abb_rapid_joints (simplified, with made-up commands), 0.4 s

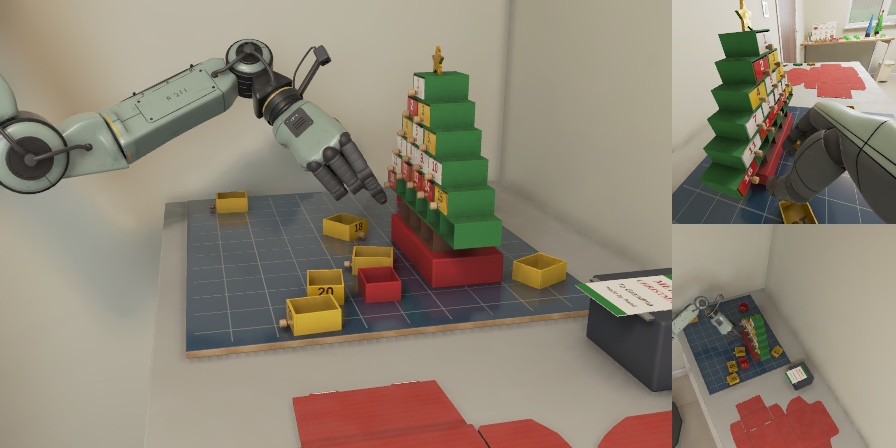R joints -16 23 89 -47 -88 114, 737 15 95, 64 -3 -77, -5 -100 0, 29, tips 19 23 149, 20 90 150, 8 52 90, -13 49 79. Torso joints 636. Base. Camera 461 -938 363, 22 93 -31, 97 -23 -1
MoveAbsJ [-16.2,22.6,89.1,-47.3,-87.7,114.3], v10, fine, tool0;
g_MoveTo 29.3;
Set_thumb [19.5,22.6,148.6];
Set_index [19.5,89.8,150.2];
Set_middle [8.0,52.0,89.6];
Set_ring [-13.1,48.6,79.3];
Set_torso [635.7];
Set_base [0.0,0.0,0.0];

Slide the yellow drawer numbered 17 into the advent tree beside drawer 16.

MoveAbsJ [-12.7,20.6,90.8,-48.5,-93.2,116.4], v200, fine, tool0;
g_MoveTo 29.4;
Set_thumb [19.6,23.2,148.6];
Set_index [19.4,89.5,150.2];
Set_middle [8.0,52.2,89.9];
Set_ring [-13.0,48.5,79.3];
